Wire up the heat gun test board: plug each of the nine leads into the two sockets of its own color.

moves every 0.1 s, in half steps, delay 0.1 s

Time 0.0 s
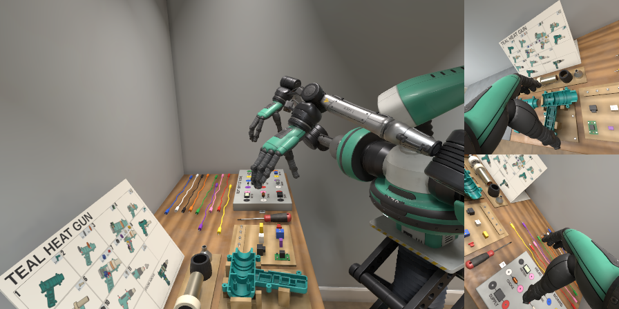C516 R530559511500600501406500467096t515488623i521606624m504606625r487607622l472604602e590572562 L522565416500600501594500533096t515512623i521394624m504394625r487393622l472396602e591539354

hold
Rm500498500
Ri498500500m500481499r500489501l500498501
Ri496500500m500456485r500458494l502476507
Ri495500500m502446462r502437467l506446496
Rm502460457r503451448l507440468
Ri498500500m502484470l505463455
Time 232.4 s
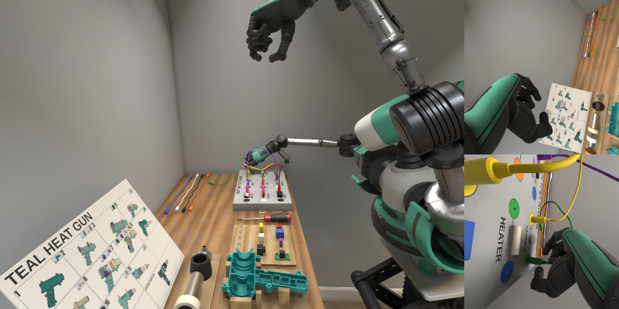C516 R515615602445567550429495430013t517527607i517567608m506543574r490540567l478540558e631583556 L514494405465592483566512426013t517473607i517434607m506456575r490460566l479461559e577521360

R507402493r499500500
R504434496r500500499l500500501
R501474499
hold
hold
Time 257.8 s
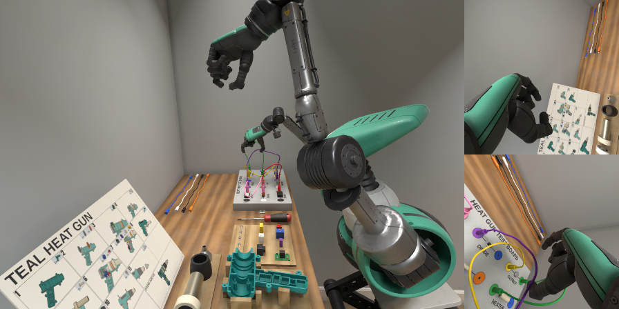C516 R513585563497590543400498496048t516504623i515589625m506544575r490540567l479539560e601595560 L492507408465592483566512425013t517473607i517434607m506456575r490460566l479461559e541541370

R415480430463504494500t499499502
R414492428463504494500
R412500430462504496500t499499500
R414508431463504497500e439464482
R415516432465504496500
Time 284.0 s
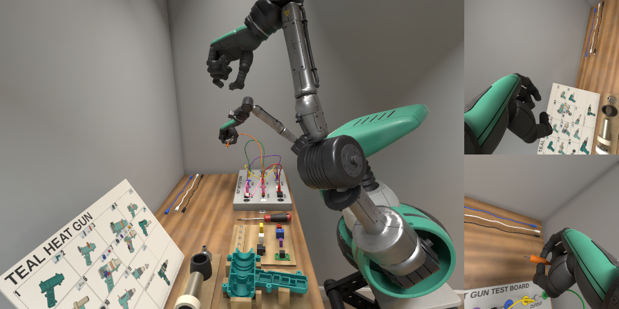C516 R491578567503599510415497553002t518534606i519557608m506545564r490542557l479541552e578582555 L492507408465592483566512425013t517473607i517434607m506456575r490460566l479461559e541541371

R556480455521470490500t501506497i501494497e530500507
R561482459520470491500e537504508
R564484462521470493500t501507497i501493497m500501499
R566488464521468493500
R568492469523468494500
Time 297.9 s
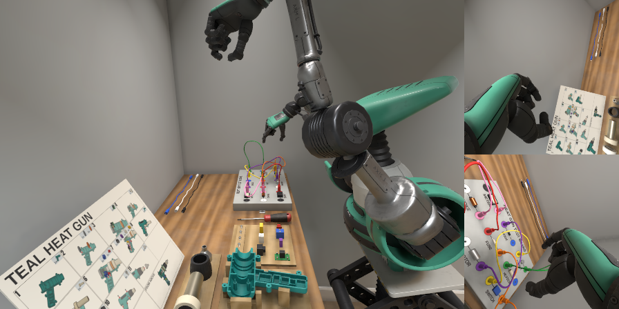C516 R537572560492592537403502475049t516503624i515591625m506544575r490540566l479539559e621587557 L492492408464592484565512425013t517473607i517434607m506456575r490460566l479461559e543527373

R413486426464516488500t499500500
R410492429464516491500
R406498434464516491500
R401502438466516492500
R399506441466514495500
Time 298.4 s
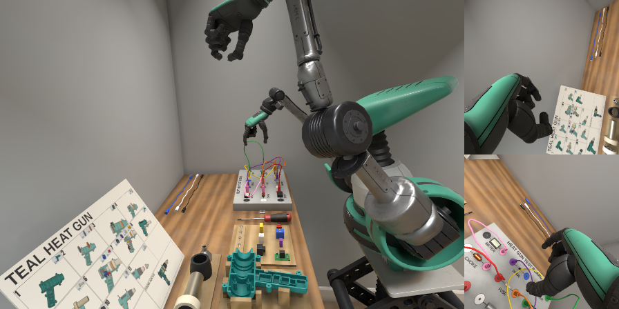C516 R517571542504599510401506486049t515503624i515591625m506544575r490540566l479539559e604576559 L492492409464592484565512425013t517473607i517434607m506456575r490460566l479461559e543527373

R399510444467514496500e432466487
R397514448467516496500
R397516451467516496500
R397526453469516498500
R397532456470514499500
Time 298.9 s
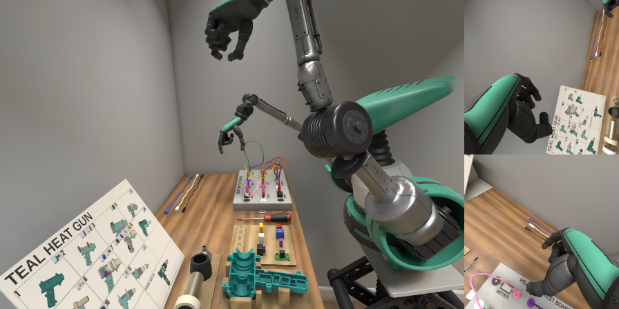C516 R488575525509597478400509499049t515503624i515591625m506544575r490540566l479539559e581567554 L492492408464592484565512425013t517473607i517434607m506456575r490460566l479461559e543527373

R399540461472514500500
R400550465472514500500
R409564470473514502500
R418576476476512502500e460520481
R430590485486508503500
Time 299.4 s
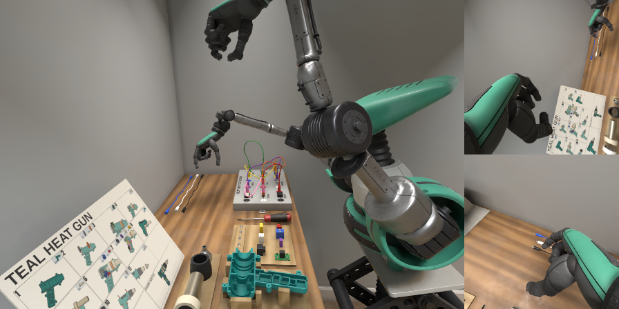C516 R464590515507588454401512507049t515503624i515591625m506544575r490540566l479539559e565570548 L492492408464592484565512425013t517473607i517434607m506456575r490460566l479461559e543527373

R443600492494506503500
R455608495
R465604499
R479568502500500503500
R493526502
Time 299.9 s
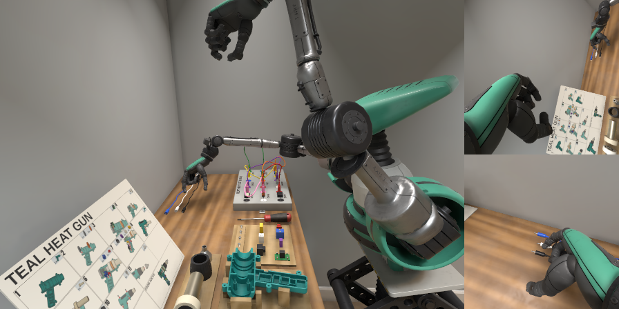C516 R453614513506587451401512509049t515503624i515591625m506544575r490540566l479539559e559578544 L492493409464592484565512425013t517473607i517434607m506456575r490460566l479461559e543527373

hold
hold
hold
hold
R489524500500502500500
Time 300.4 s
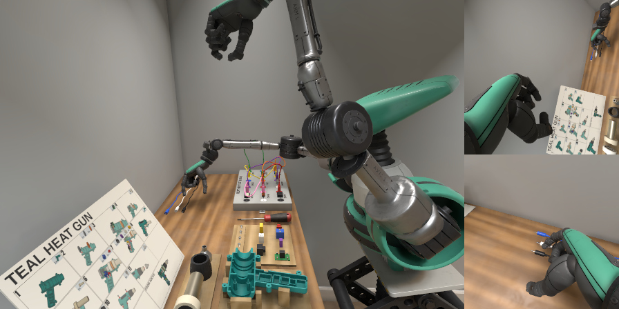C516 R453614513505587451401511509049t515503624i515591625m506544575r490540566l479539559e559578544 L492492408464592484565512425013t517473607i517434607m506456575r490460566l479461559e543527373

R480548500
R479562499500504500500e481516488
R482556499e486512489
R489544500
R499534499
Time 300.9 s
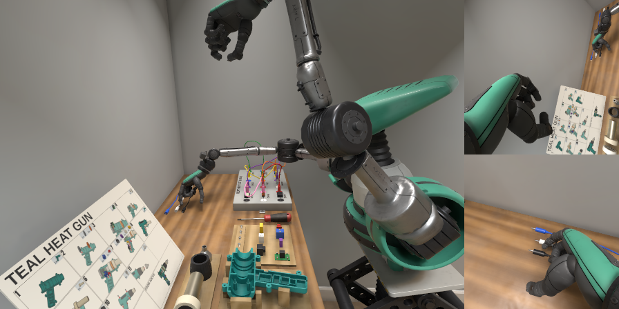C516 R448627513504587451401511511049t515503624i515591625m506544575r490540566l479539559e555582542 L492492409464592484565512425013t517473607i517434607m506456575r490460566l479461559e543527373

R510518498
R520506497
R525500497
R524498498
R516498498
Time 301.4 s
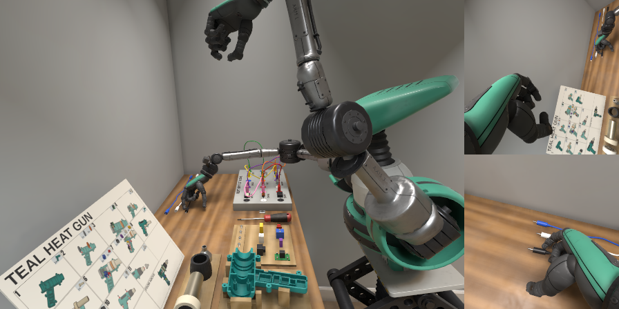C516 R453630512504587451401511512049t515503624i515591625m506544575r490540566l479539559e560583545 L492492409464592484565512425013t517473607i517434607m506456575r490460566l479461559e543527373

hold
hold
hold
R500490500t500502498i500495493
R500480500t501507492i501489485
